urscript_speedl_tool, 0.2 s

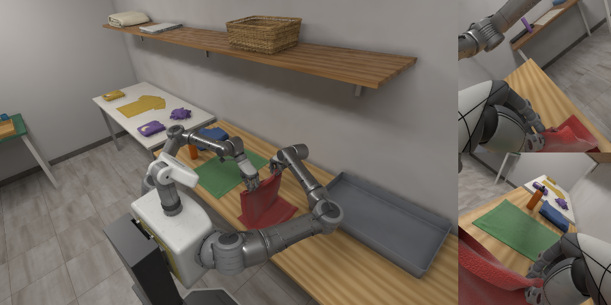R 171 911 1039, -4 100 5, -61 -6 79, 1, tips 18 47 131, 26 63 135, 6 65 135, -12 59 131. L 20 894 924, 4 100 -6, -61 7 79, 0, tips 18 -47 132, 25 -63 135, 6 -62 135, -11 -58 132. Base. Camera 1131, -5 58 81, 100 9 0

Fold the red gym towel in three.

speedl(in_tool([-0.001, 0.065, 0.077, 0.01, 0.01, 0.00]), a=5) # right
rq_move(255) # right
set_thumb([0.000, 0.000, 0.000]) # right
set_index([0.000, 0.000, 0.000]) # right
set_middle([0.000, 0.000, 0.000]) # right
set_ring([0.000, 0.000, 0.000]) # right
speedl(in_tool([0.001, 0.075, 0.069, 0.00, 0.00, 0.00]), a=5) # left
rq_move(255) # left
set_thumb([0.000, 0.000, 0.000]) # left
set_index([0.000, 0.000, 0.000]) # left
set_middle([0.000, 0.000, 0.000]) # left
set_ring([0.000, 0.000, 0.000]) # left
set_base([0.000, 0.000, 0.00])
